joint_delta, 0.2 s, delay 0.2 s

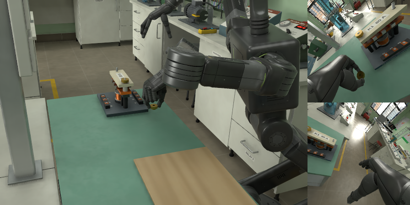R joints 13 124 23 126 105 -61 49, 415 -287 219, 0 0 -100, 100 0 0, 96, tips 15 -12 123, 21 106 124, 4 106 125, -13 107 122, -28 104 102. L joints 114 27 -97 129 67 -100 119, 424 76 53, 0 0 -100, -95 -32 0, 11, tips 15 -29 124, 15 -66 125, 7 -44 65, -10 -41 58, -21 -41 53. Torso joints 171. Base. Camera 436 1139 556, -1 -91 -42, -100 0 2

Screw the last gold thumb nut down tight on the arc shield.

R499500500500499501500500 L573468584396597487378489t500492498i501508498m500499500r500500500l501500500 B500500500
